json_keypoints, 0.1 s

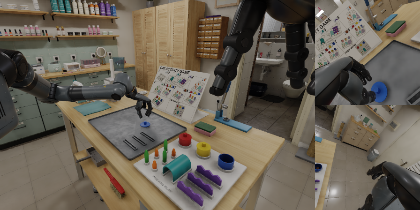R 649 -168 1264, 0 -1 -100, 100 0 0, 96, tips 17 -13 122, 29 106 123, 6 107 125, -18 107 121. L 518 469 932, 0 0 -100, -86 -50 0, 25, tips 17 -26 123, 25 -67 125, 6 -67 125, -13 -40 66. Camera 493 -353 1319, 11 92 -38, 99 -12 -1
{"right": {"points": [649.6, -167.3, 1383.8, 591.5, -167.9, 1263.8, 707.5, -168.1, 1263.8], "thumb": [16.9, -12.7, 121.9], "index": [29.1, 106.0, 123.5], "middle": [5.6, 107.0, 124.6], "ring": [-18.0, 106.8, 121.1]}, "left": {"points": [517.5, 469.2, 1051.7, 498.1, 457.5, 931.7, 537.3, 480.2, 931.7], "thumb": [17.1, -25.6, 123.4], "index": [25.4, -67.4, 124.8], "middle": [5.6, -67.5, 124.6], "ring": [-13.1, -39.9, 66.3]}}

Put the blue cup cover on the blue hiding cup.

{"right": {"points": [649.5, -167.3, 1383.8, 591.5, -167.8, 1263.8, 707.5, -168.1, 1263.9]}, "left": {"points": [519.9, 468.7, 1033.3, 499.7, 458.6, 913.4, 540.2, 478.1, 913.3], "thumb": [17.2, -25.6, 123.4], "index": [25.2, -67.4, 124.7], "middle": [5.6, -67.6, 124.6], "ring": [-13.3, -40.0, 66.1]}}
